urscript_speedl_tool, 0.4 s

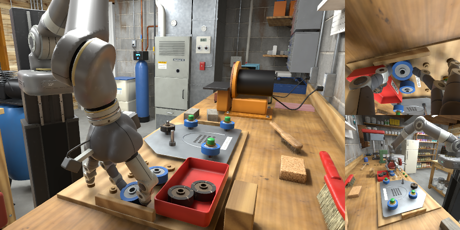R -82 286 462, 21 95 22, -76 2 65, 48, tips 0 -37 175, 30 116 164, 0 34 177, -30 112 168. Camera 1234, 0 26 97, 100 -1 0

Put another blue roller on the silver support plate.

speedl(in_tool([-0.024, 0.001, -0.067, 0.00, 0.00, 0.00]), a=5)
rq_move(199)
set_thumb([0.000, -0.003, 0.002])
set_index([0.000, -0.021, 0.013])
set_middle([0.000, 0.002, 0.002])
set_ring([0.000, -0.004, 0.003])
